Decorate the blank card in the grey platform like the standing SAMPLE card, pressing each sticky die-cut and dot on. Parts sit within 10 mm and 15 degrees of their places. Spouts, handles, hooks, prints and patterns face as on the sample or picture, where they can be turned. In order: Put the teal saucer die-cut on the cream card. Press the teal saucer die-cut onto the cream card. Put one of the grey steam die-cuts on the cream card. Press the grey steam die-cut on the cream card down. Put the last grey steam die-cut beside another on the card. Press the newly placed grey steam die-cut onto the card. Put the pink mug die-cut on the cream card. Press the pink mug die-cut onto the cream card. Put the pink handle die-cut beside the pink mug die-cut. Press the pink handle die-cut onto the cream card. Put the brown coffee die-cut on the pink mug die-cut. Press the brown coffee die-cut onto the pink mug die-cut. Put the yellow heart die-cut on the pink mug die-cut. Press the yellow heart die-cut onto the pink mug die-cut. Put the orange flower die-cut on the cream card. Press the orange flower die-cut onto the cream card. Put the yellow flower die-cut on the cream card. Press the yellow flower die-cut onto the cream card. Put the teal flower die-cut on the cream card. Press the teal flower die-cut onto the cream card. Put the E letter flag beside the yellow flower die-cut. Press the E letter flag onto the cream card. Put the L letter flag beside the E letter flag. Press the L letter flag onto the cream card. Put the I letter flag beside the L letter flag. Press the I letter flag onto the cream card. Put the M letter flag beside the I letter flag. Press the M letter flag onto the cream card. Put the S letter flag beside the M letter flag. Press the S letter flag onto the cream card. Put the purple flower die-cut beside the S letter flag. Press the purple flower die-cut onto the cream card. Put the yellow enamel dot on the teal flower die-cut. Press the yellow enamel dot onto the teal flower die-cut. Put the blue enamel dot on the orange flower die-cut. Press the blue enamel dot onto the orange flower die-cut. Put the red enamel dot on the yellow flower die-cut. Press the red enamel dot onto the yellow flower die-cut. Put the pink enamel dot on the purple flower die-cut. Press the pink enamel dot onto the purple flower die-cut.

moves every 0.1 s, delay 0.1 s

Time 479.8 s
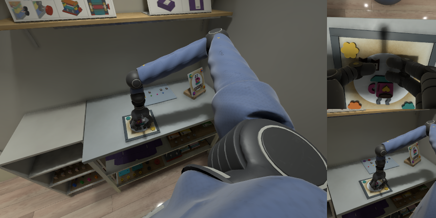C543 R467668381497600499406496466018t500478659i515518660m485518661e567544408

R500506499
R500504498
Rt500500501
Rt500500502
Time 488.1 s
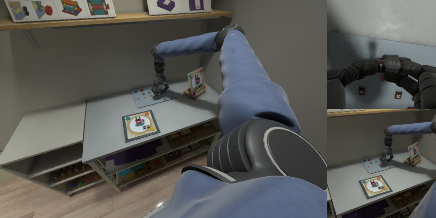C543 R496660464501600501410501456011t500482659i515515661m485515661e581539405

R480499447499502500500e504502499
R480499447499502500500e501502500
R480498447499502500500e498502501
R480499447498502500500e495502502
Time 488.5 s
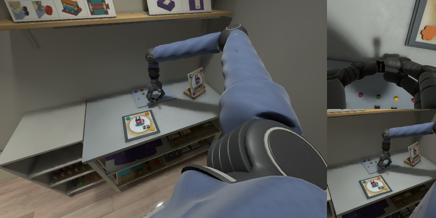C543 R487660441501600502409501458011t500481659i515514661m485515660e583539404

R480499447499502500500e494501502
R480499448499502500500e490503503
R480499447499502500500e488503504
R479499447499502500500e485499504
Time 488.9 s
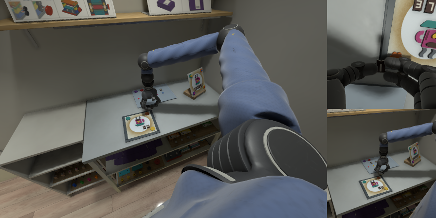C543 R479660419501600501408501461011t500481659i515514661m485515660e581539405

R480499447499502500500e481499504
R480499448499502500500e481502505
R481499449499502500500e478502505
R483503454499502500500e476502504
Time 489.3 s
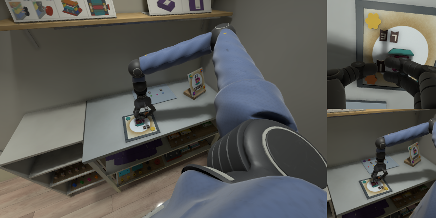C543 R470660396501600501407501464011t500481659i515514661m485515660e572539407

R485506461
R489509472
R494512482499501500500
R498508491
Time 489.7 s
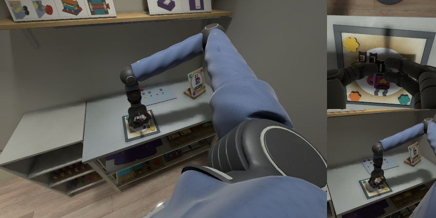C543 R465663381501600500406501466011t500481659i515514661m485515660e562539409

R499502497500500501500
hold
hold
R500502498
